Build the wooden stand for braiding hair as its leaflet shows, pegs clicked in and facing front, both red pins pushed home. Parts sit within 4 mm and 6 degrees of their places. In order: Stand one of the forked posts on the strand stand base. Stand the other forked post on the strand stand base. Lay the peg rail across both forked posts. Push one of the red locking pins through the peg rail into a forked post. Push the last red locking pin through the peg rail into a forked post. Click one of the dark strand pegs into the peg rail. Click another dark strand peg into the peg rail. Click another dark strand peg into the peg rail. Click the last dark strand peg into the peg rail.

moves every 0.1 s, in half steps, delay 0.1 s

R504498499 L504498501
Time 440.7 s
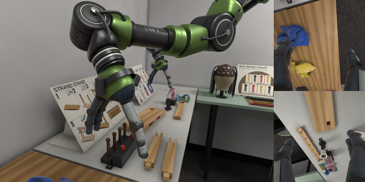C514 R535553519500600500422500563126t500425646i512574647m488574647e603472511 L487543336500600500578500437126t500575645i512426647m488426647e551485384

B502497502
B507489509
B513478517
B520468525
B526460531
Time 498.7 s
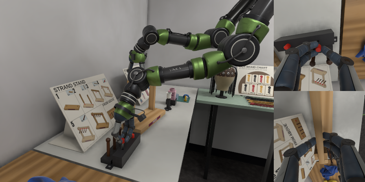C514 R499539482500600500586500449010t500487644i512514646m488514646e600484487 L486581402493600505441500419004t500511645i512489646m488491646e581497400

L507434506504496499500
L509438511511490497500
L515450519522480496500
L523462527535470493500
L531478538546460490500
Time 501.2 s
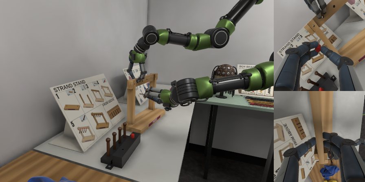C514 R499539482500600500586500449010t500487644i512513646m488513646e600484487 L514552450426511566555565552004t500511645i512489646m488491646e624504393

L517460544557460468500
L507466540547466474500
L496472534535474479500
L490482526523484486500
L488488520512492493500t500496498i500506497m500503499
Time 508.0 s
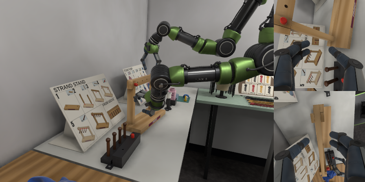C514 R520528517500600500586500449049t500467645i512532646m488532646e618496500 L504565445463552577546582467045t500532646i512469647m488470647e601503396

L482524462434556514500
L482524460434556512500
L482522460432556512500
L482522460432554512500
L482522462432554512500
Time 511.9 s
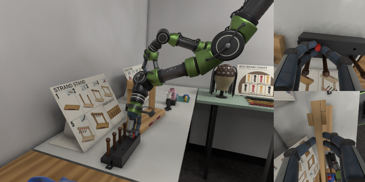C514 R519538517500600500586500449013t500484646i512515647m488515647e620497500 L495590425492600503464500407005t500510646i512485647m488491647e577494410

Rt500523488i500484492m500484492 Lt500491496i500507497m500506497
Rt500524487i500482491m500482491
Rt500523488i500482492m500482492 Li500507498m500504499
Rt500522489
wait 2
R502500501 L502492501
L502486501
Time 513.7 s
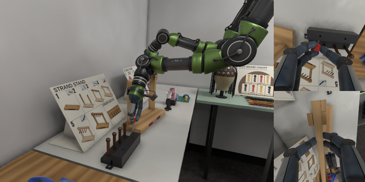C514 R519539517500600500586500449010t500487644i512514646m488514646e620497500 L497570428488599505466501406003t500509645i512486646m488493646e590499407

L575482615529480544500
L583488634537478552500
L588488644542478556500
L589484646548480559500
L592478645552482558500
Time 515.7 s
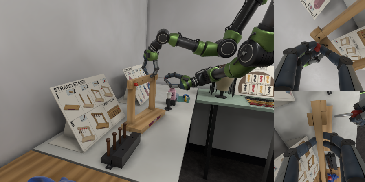C514 R519539517500600500586500449010t500487644i512514646m488514646e620497500 L546544515412492547461571441003t500509645i512486646m488492646e613500422

hold
L498500499501502502500
L493502502503504505500
L487502502504504507500
L484502506505504505500
L486502504
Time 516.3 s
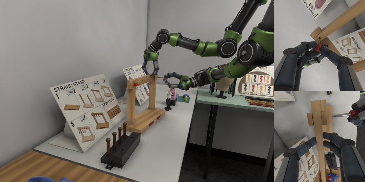C514 R519539517500600500586500449010t500487644i512514646m488514646e620497500 L544544516413489549458570442003t500509645i512486646m488492646e613500423

L491500504501502502500
Rt500521490i500481492m500481492
hold
hold
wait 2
L495500503
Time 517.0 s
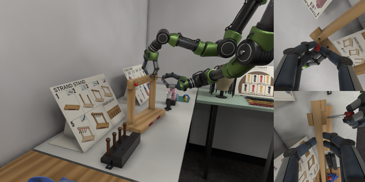C514 R519539517500600500586500449010t500487644i512514646m488514646e620497500 L542545517414487550457570444003t500509645i512486646m488492646e612499423

L492500506
L488498507
L488498507
R503500497 L490498506
hold
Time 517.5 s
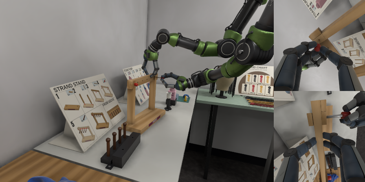C514 R519539517500600500586500449010t500487644i512514646m488514646e620497500 L540545518414487550457570444003t500509645i512486646m488492646e611499425

hold
hold
L495498503
L486498506
R500500500 L478498512
L475498516
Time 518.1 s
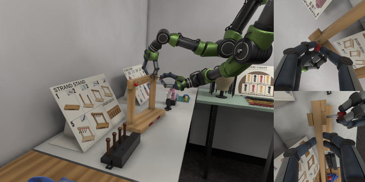C514 R520539517500600500586500449010t500487644i512514646m488514646e620497500 L539545519414487550457570444003t500509645i512486646m488492646e610498427

L475498516
R502500499 L475498514
L478496510
R503500497 L483498508
hold
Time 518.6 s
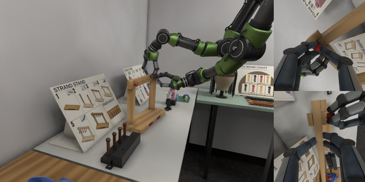C514 R519539517500600500586500449010t500487644i512514646m488514646e620497500 L533545522414487550457570444003t500509645i512486646m488492646e607495433

hold
L499498498t500496499i500509496m500502499
R501500496 L501498496t500495499i500510496m500503499
L503498497
hold
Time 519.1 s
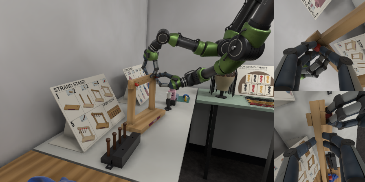C514 R519539517500600500586500449010t500486645i512513646m488513646e620496500 L532545522414487550457570444003t500509645i512486646m488493646e607495432

Lt500494498
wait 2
Lt500497499i500505498m500501499
L501498498498500501500t500501500i500501500m500501500
Lt500502500i500498500m500498500
L501498498500500500500t500503500i500497500m500497500
L502498499t500504500i500496500m500495500
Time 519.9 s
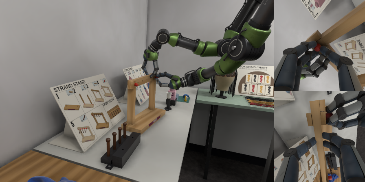C514 R519539517500600500586500449010t500486645i512513646m488513646e620496500 L533545522414487550457570443005t500510645i512484646m488492646e607495432

L505500495t500510500i500492500m500488500
L513502489502500499500t500521500i500484500m500480500
L522504479505498497500t500527500i500483500m500480500
L533508464512492495500t500516500i500489500
L536514446524486490500t500505500i500497500
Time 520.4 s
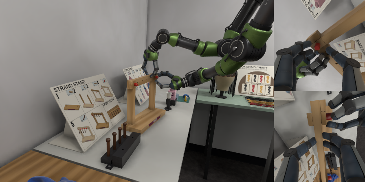C514 R519539517500600500586500449010t500486645i512513646m488513646e620496500 L534545521414488549457571444040t500529645i512470647m488474646e608496431

L530518430538476484500
L518522416550466479500
L503522409557458475500
L491522406561454474500
L479522405564452472500
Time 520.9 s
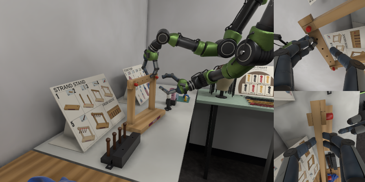C514 R519539517500600500586500449010t500486645i512513646m488513646e620496500 L539549506405488530476588459050t500534645i512467647m488467646e612500422

L472518407566450473500
L466516409565448475500
L463514410565448475500
L459514411563446476500
L456514413563446476500
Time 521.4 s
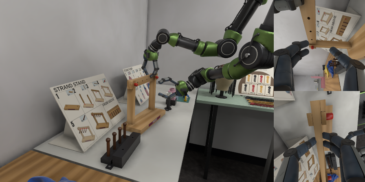C514 R519539517500600500586500449010t500486645i512513646m488513646e620496500 L532554484401504487503600505050t500534645i512467647m488467646e611502413

L456512415562446478500
L456512415562444478500
L458512415562444480500
L455512417562444480500
L455512418563444483500
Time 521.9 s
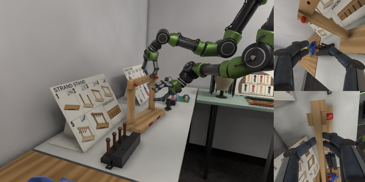C514 R519539517500600500586500449010t500486645i512513646m488513646e620496500 L523557466415532458507586551050t500534645i512467647m488467646e610503407

L455512418561442482500
L456512421561442482500
L453512424561442482500
L452514426561440484500
L449516431559440483500
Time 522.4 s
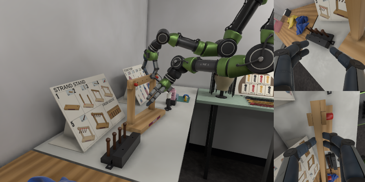C514 R519539517500600500586500449010t500486645i512513646m488513646e620496500 L513561449442564449488555583050t500534645i512467647m488467646e608503402

L447516437559440483500
L443516444559440483500
L438516453559440483500
L434518462557438481500
L430518474556438478500
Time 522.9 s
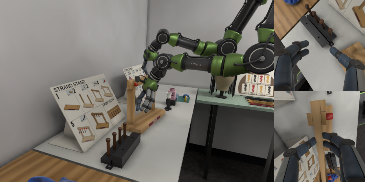C514 R519539517500600500586500449010t500486645i512513646m488513646e620496500 L502566438472589463454521586050t500534645i512467647m488467646e600502402

L428518482556440478500
L432518489552446479500
L441516496544452483500
L454512500533464486500
L471508500522474490500
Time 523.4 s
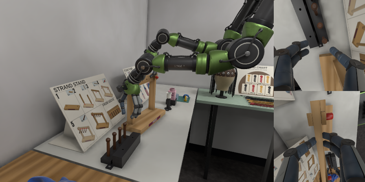C514 R519539517500600500586500449010t500486645i512513646m488513646e620497500 L489570436496600493424502566050t500534645i512467647m488467646e585498403

L485504502512486495500
L496500501
L500498500502498501500
hold
hold
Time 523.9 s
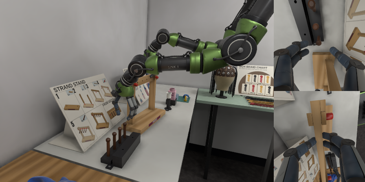C514 R519539517500600500586500449010t500486645i512513646m488513646e620497500 L486571436500600500419500559050t500534645i512467647m488467646e582497403

hold
L501506502t500492500i500508500m500508500
L501514502t500489500i500512500m500512500
L501528504500502500500t500489500i500512500m500512500
L501538504t500489500i500512500m500512500
L501542504t500489500i500512500m500512500
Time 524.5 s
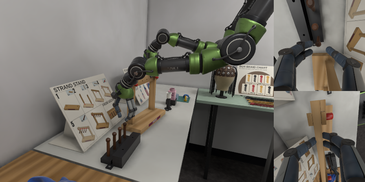C514 R519539517500600500586500449010t500486645i512513646m488513646e620497500 L485575436500600500419500559025t500522645i512479647m488480646e580496404

L501540502t500494500i500504500m500504500
L501530502t500496499i500504499m500504499
L502520501t500498500i500504500m500503500
Lt500498499i500503499m500503499
Lt500492497i500507498m500507498
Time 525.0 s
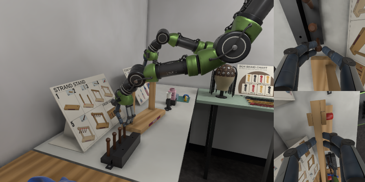C514 R519539517500600500586500449010t500486645i512513646m488513646e620497500 L485581437500600500420500559011t500515645i512487647m488487646e578495405

Lt500486493i500510495m500511495
Lt500485493i500511495
Lt500486494i500511495m500511495
Li500511496m500511496
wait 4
L502492501
L502486501
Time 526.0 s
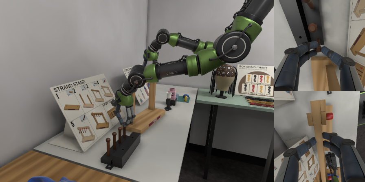C514 R519539517500600500586500449010t500486645i512513646m488513646e620497500 L485582437500600500420500559007t500512643i512488646m488488646e578495405

L502474501
L502462501
L504450501499502502500
L505444504498504506500
L509450507494512513500
